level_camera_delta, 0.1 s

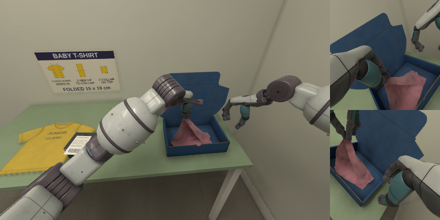R 328 445 543, -11 99 -5, -43 0 90, 50, tips 21 23 153, 30 93 154, 5 92 155. L 102 403 541, 16 98 15, -30 19 -93, 0, tips 19 -51 153, 31 -59 154, 7 -62 155. Base. Head -5 35. Camera 1380, 0 57 82, 100 0 0

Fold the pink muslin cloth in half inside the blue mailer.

R500496498498500504501t500500500i500500500m500500500 L500476498503499495500t506471488i497518492m500511494 B500500500
